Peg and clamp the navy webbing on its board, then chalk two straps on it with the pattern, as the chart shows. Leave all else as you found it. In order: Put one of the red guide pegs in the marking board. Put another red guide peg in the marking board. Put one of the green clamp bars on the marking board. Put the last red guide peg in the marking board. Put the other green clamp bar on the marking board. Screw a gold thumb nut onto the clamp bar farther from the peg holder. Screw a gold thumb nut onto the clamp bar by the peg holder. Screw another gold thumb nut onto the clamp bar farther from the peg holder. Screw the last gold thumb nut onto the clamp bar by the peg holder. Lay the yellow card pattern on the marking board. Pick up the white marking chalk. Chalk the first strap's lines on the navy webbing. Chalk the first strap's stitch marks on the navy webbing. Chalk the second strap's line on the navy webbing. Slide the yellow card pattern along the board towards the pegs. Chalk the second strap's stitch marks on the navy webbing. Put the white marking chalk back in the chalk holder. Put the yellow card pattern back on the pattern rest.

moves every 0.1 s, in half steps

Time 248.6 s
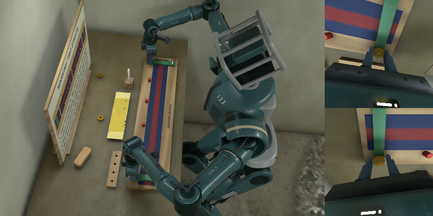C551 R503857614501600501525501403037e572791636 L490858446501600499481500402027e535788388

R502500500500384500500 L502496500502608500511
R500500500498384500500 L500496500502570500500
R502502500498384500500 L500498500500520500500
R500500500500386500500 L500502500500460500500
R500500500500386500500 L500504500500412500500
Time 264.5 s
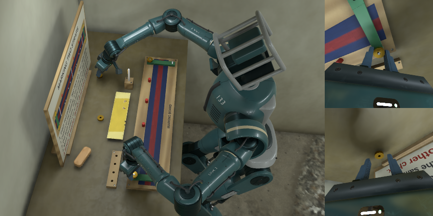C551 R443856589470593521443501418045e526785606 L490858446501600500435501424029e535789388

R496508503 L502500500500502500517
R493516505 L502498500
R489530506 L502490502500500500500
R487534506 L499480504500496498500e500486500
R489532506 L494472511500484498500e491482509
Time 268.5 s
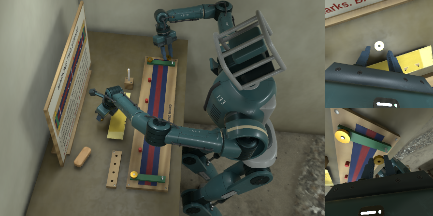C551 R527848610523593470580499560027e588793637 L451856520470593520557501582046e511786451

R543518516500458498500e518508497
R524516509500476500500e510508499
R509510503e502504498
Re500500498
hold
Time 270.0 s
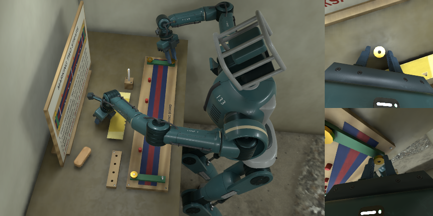C551 R532855612528593474570499571027e590795637 L448865522470593520557501582046e511793456

hold
L500500500500500500460
L500500500500500500460
L500500500500500500460
L500500500500500500464
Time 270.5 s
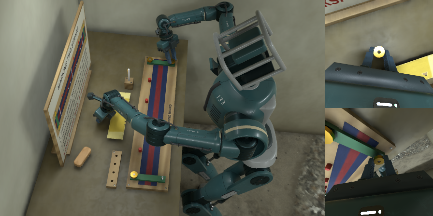C551 R532855611527593474570499571027e590795637 L448865522470593520557501582028e511793456

hold
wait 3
R500502502500500500514 L502488498500496500500
L505474495500492500500
L512452486500484502500e499450480
R500500500502500502500 L522436474500474500500
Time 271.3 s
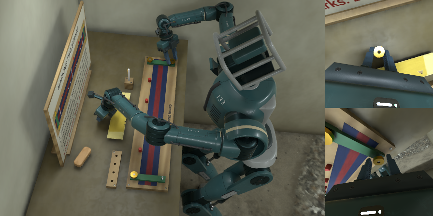C551 R532856612528593474570499571041e590795637 L449860521469593518552501586027e511788454

R500500498509500509500 L534432456500462500500
R500500498519500519500 L548440442500454500500
R502502500524500525500 L560462430500450500500
R502502500524500525500 L569482423500450498500e518438445
R500504500524500525500 L572496416500450498500e520444446
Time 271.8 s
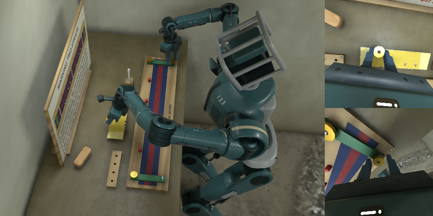C551 R532856612513599489570499571041e597796636 L462847505464593505515501599027e514770440

R500502500524500525476e534512495 L576500412500450498500e522450448
R500500500515500516500 L578502411500448498500
L576500416500448500500
L576500416500448500500
R500500502500506500500 L576500416498450498500
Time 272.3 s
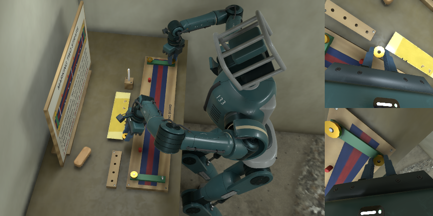C551 R532856611501600500570499571027e601797636 L481847483465593489470500595027e520760426

R500500502502544500500 L578502413498450498500e528474455
R500500502502586500500 L578502415500450498500e530476455
R500500502500608500500 L578500415500450500500e531486449
R500500502502612500500 L580500415500448498500e527512437
R500500502502614500500 L580500415498448498500e529520427
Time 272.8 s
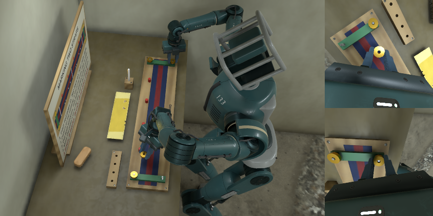C551 R532856611501600500600499510027e602798636 L502847461474593474432501573027e527756412

R500500502500612500500 L578502417500450498500e533532422
R500500502500612500500 L570508427500454500500e530538431
R500500502502612498500 L559516438498460500500e523550438
R500500502502612498500 L538518460498474498500e513546455
R500500502502606500500 L521516479500486498500e506536475
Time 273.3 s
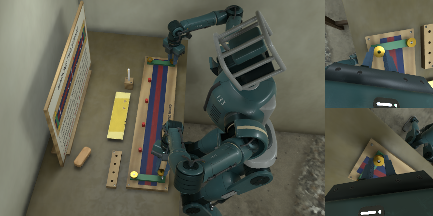C551 R532856611501600500562499422027e602798636 L518849444485593466410501544027e534766395

R500500502500568500500 L509510493500494500500
R500500502500528500500
hold
hold
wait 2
L498500500
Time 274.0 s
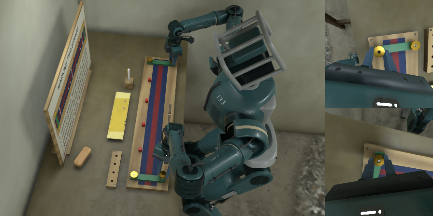C551 R532856611501600500535500406027e602798636 L519851443486593466409501541027e534769394

hold
L498500500
hold
hold
hold
R500500502500542500500 L503498504
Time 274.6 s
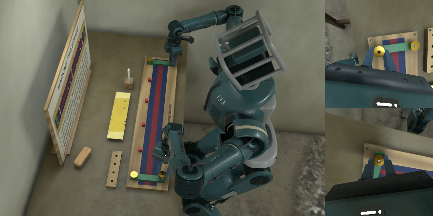C551 R532856611501600500535500406027e602798636 L519851443486593466409501541027e534769394

R500500502500588500500 L503498506
R500500502500612500500e498504498 L503502504
R500500502500612498500 L502506502
R500500502500612498500 L500508500
R500500502500612500500e498502498 L500510500
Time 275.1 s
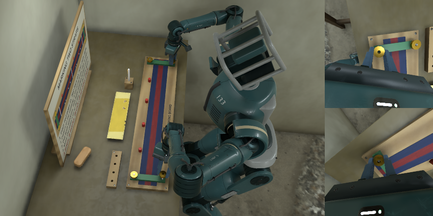C551 R532856611501600500449500414027e602798636 L520852444486593466409501541027e533769395

R500500502500614500500 L500512500
R500500502500614498500 L500514502e494520499
R500500502500614498500 L500514500e495526495
R500500502500604498500 L500518500e497528492
R500500502500568498500
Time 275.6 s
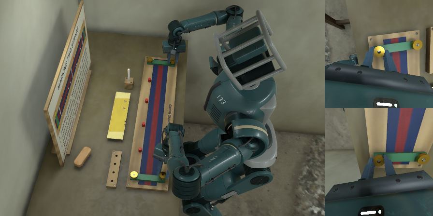C551 R532856611501600500401501487027e602798635 L520853444485592465409501541027e532772394

R500500502500528498500
hold
hold
R500500502502544498500e500508500 L500514500
R500500502502588500500 L500508500
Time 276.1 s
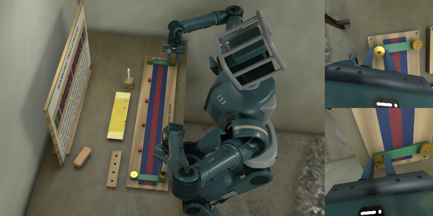C551 R532857611501600500402501518027e602799635 L520853444485592464409501541027e532773394

R500498502500610500500 L500500500
R500500502500604498511 L500492500
R500500502502566498500 L500486502
L500484502
R500500500500504500500
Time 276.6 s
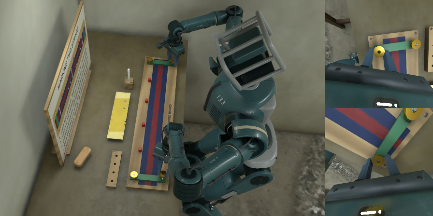C551 R532857612501600501435500576038e602798636 L520851444486593466409501541027e534772393

hold
hold
hold
hold
R500502500500454500500e502506500 L500502500
R500502500500408500500 L500506500
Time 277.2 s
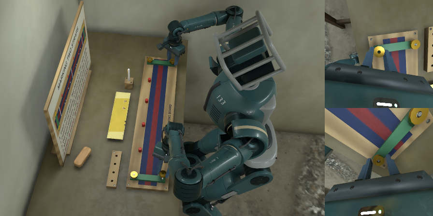C551 R532857612501600500421501562038e602799635 L520851444486593466409501541027e534772393

R500500500500386500500 L500508498
R500500500500386500500 L500510498
R500500500500386500500e502502500 L500512500
R500500500500384500500 L500514502
R500500500500386500500 L500514500
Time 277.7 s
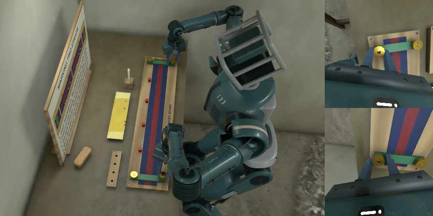C551 R532857612501600500406501465038e602798635 L520853444485593465409501541027e533773394

R500500500500394500500e502502500 L500518500
R498500498500430500500
hold
hold
hold
R500500500500500500500
